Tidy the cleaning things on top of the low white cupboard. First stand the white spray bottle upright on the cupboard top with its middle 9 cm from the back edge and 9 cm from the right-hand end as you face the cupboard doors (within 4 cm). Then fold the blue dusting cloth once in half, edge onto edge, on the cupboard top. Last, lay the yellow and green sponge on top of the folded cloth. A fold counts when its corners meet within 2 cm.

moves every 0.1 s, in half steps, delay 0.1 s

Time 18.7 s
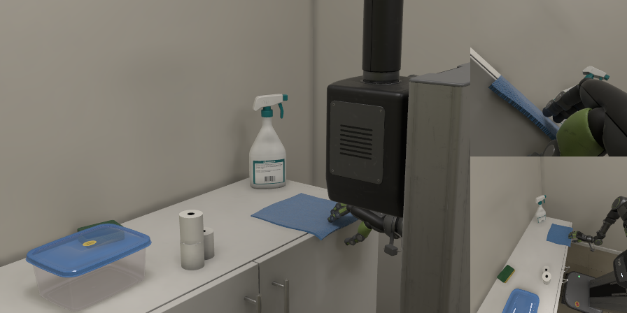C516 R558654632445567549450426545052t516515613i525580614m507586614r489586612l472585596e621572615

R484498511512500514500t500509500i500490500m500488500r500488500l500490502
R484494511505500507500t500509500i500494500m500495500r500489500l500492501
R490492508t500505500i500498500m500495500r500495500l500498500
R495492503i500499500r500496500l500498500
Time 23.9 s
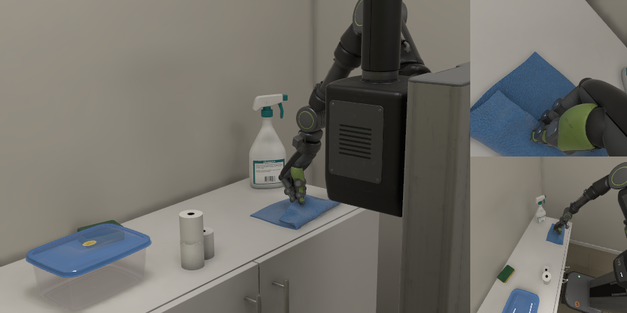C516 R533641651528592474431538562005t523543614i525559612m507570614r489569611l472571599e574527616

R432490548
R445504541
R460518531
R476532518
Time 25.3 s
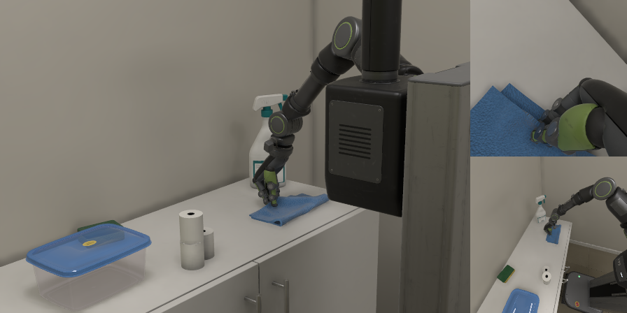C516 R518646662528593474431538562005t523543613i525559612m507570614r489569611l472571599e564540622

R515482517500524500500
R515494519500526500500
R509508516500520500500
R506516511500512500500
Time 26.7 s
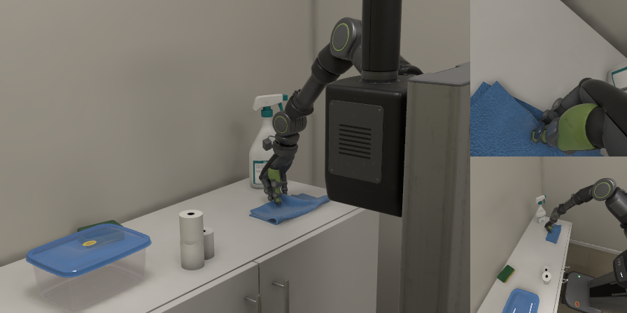C516 R521646667522593470444537574005t523543613i525559612m507570614r489569611l472571599e563540621

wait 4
Rt493493500i500506501m500495500r500495500l500495500
Rt491484499i500513502m500501500r500501500l500501500
R498484498t491478498i500521502m500507500r500507500l500507499
R500468498t497479499i500520501m500512500r500514500l500512498
R504450503t500485500i500514500m500513500r500513500l501508499
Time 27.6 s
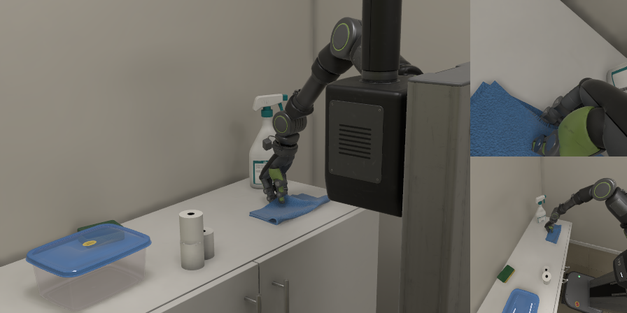C516 R521646667522593470444538574022t515532613i525570614m507570615r489570611l472572599e563539621

R511444506500500498500t502492501r500509500
R522450514505500493500l500506499
R533464520511500486500i500501500l499505499
R540484524516500479500l499504499
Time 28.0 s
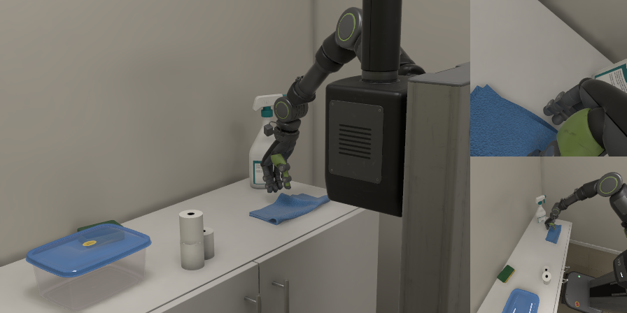C516 R523637668524593471445537574050t516517613i525583614m507583615r489583612l473580598e566534619

R546496525519500473500
R548506525522500470500
R548506525522500470500
R541504522519498475500
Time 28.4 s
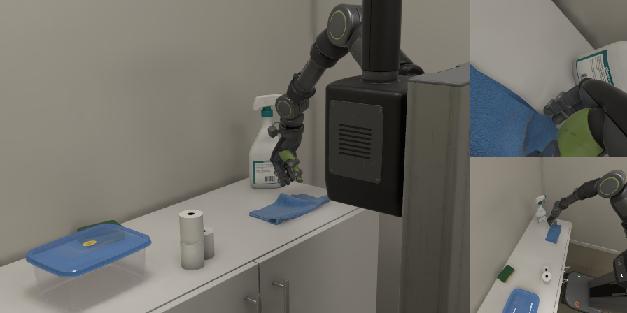C516 R532635674538591482451537579050t516517613i525583614m507583615r489583612l472582597e559531615

R532502516514498480500
R519500508508500489500
hold
hold
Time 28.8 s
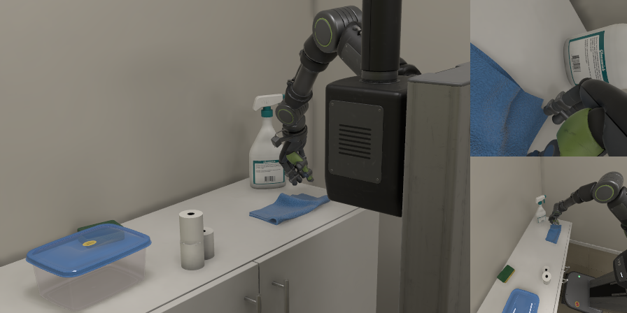C516 R539636678550586491455535582050t516517613i525583614m507583615r489583612l472582597e552533612

hold
R498518502496502497500
R497536504493504495500
R497542504493502495500
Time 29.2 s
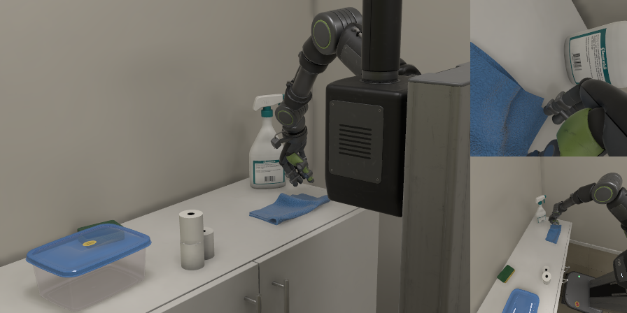C516 R539638678551585489456536582050t516517613i525583614m507583615r489583612l472582597e552533612

R498532502
R500520498
R504510499
R510504502
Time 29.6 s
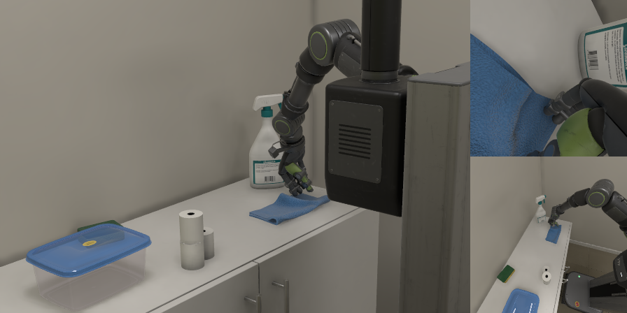C516 R538644679552584487457539581050t516517613i525583614m507583615r489583612l472582597e550540615

R515500505
R519500508
R521498508
R521498508
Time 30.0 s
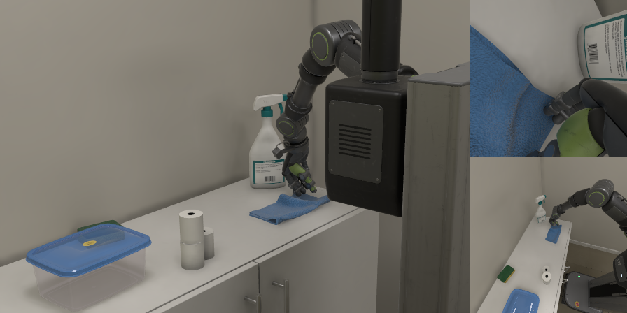C516 R541645680552584487457539582050t516517613i525583614m507583615r489583612l472582597e551540616

R519496506
R512498502
R506498501
hold
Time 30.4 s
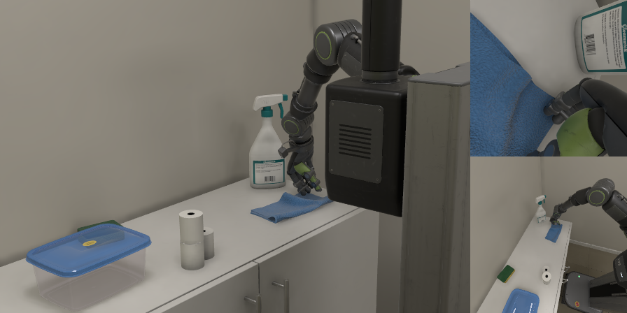C516 R544645682552584487457539582050t516517613i525583614m507583615r489583612l472582597e554540617

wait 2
R501494496
R502492498
R508492500
R514494501
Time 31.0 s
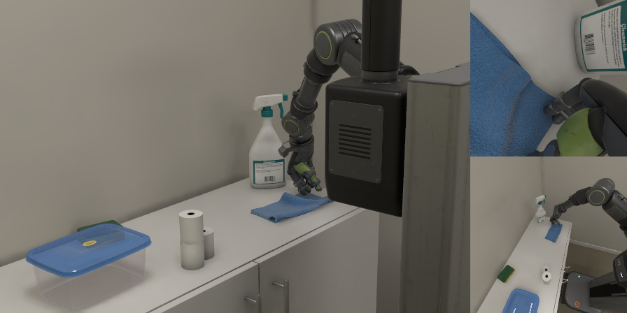C516 R544644682552584487457539582050t516517613i525583614m507583615r489583612l472582597e554540617

R518496501
R520496504
R520496504
R520496504
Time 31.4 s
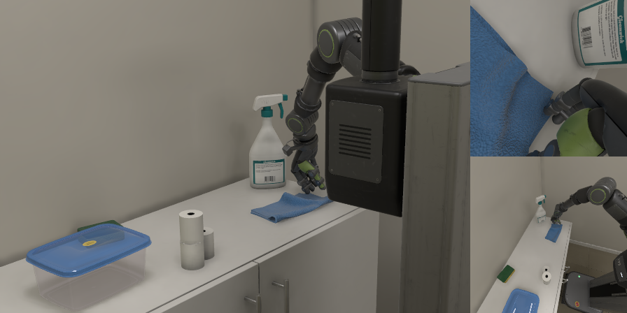C516 R548644683552584487457539581050t516517613i525583614m507583615r489583612l472582597e555539618

R520494502
R518492501
R514484501
R508474500
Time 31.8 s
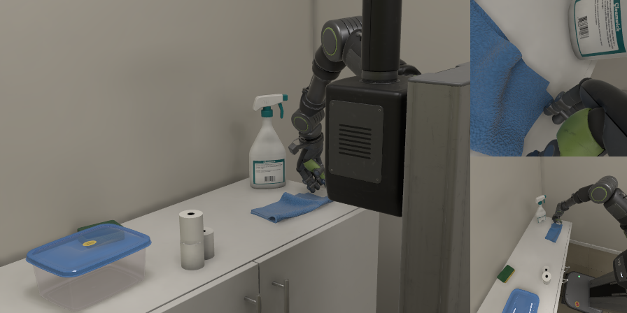C516 R551643684552584487457539582050t516517613i525583614m507583615r489583612l472582597e558538618

R498460498
R491452496
R489456494
R491468494e509484494
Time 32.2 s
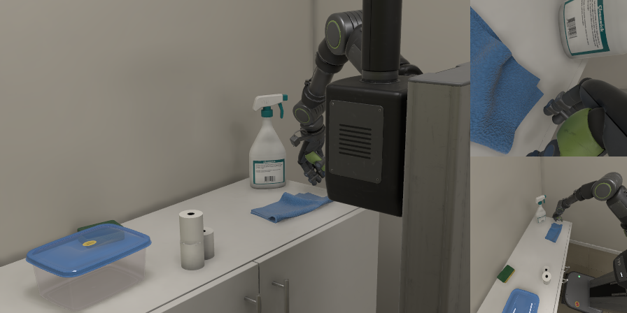C516 R552638684552584487457539582050t516517613i525583614m507583615r489583612l472582597e559534617

R494484497e506494499
Re504500501
R498498498
hold
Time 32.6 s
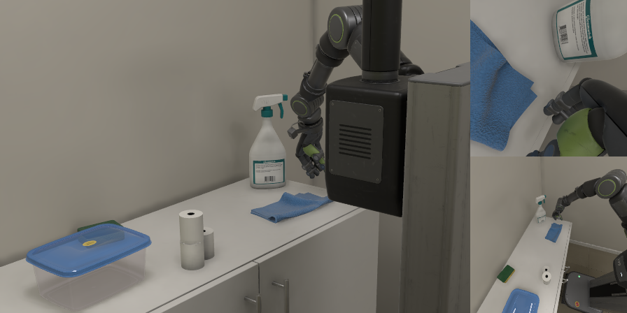C516 R550633683552584487457539582050t516517613i525583614m507583615r489583612l472582597e560532616

hold
hold
R494500497506514503500t500498500i500502500m500503500r500503500l500504499
R486502497513530507500t500492500i500508499m500508500r500508500l500506498
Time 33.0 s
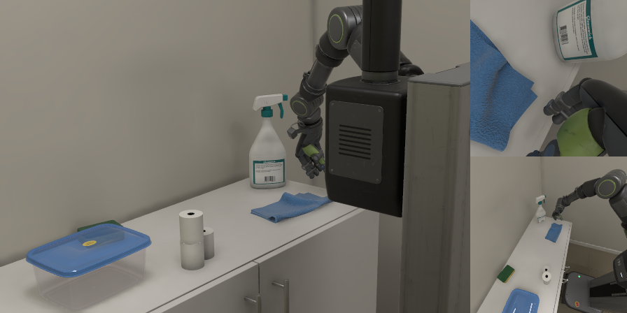C516 R550633683552584487457539582050t516517613i525583614m507583615r489583612l472582597e560532615

R478504496518546512500l500506498
R475506493522554514500l500505498
R473506493525558517500
R475506493525560517500
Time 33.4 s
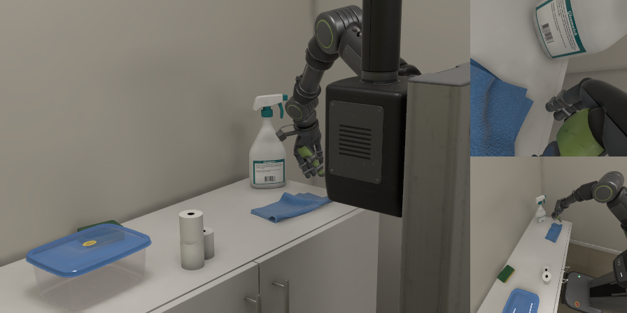C516 R547634683545588484474530592063t516510613i525590613m507590615r489590612l472588596e552533612

R473506493525560517500
R473508493525560517500
R473506493526560515500
R473506493526560515500
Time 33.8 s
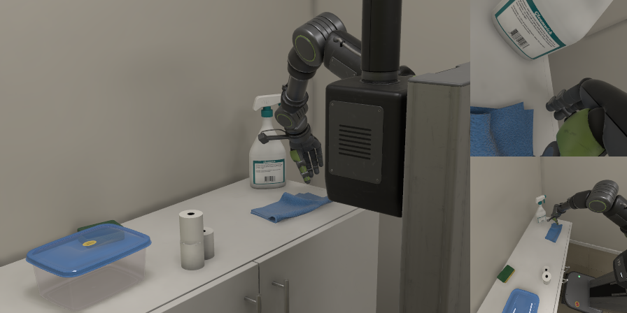C516 R542636682528595484510514599066t516509613i525591612m507591615r489591612l472588595e540538605

R473506491526560515500
R473508491525558517500
R479508492523556517500
R483510493522552514500e480532486
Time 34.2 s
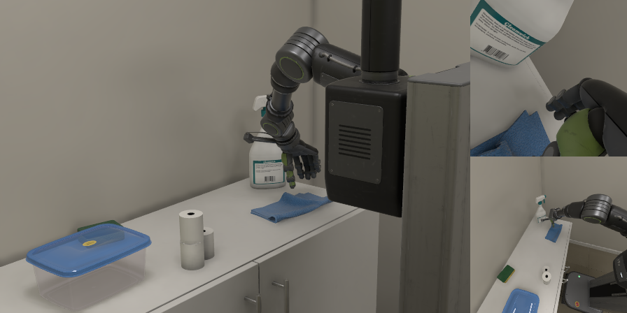C516 R535637681511599494551500586066t516509613i525591612m507591615r489591612l472588595e531545599

R487520493517536509500e487532495
R487532495509518506500
R491538496
R496536497500502500500
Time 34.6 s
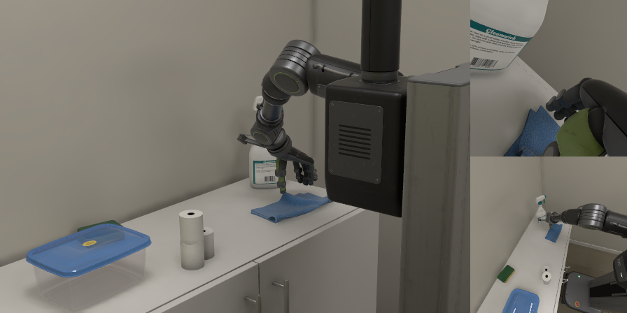C516 R532642680503600503571496570066t516509613i525591612m507591615r489591612l472588595e528551598

R500530498
R500522498
R500512498
hold
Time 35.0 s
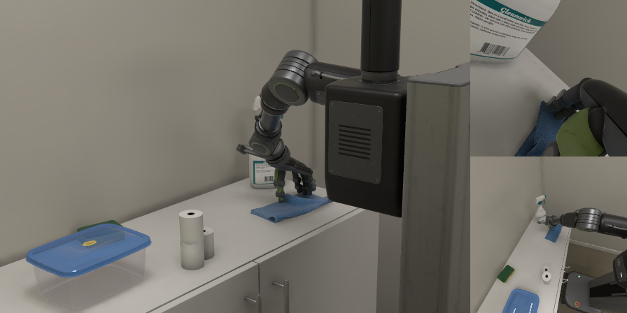C516 R532648680503600503572496569066t516509613i525591612m507591615r489591612l472588595e528556599

hold
hold
R502504498498500502500t500495500i500505499m500505500r500506500l499505498
R504506501495500505500t501488500i500510498m500511500r500510499l499506497
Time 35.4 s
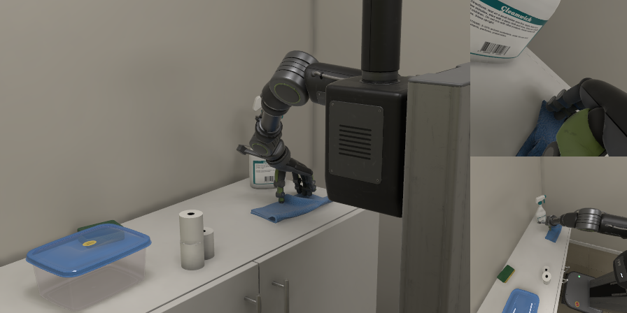C516 R532648680503600503572496569066t516509613i525591612m507591615r489591612l472588595e528556599

R506506503t501485499r499509498l499506497
R506504503t501487498l499506497
R506504503t501492498m500505499
R507504503r500503499
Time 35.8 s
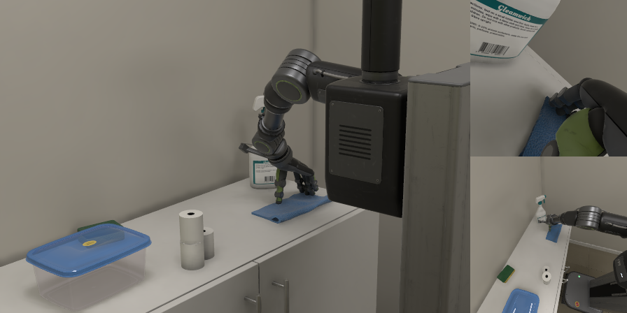C516 R532648681500600501572499569084t517495613i525599610m507600615r488599611l471594593e530556601

R507502503m500503499
R507502503t499500500
Rt499501501
Rt499503501m499502500
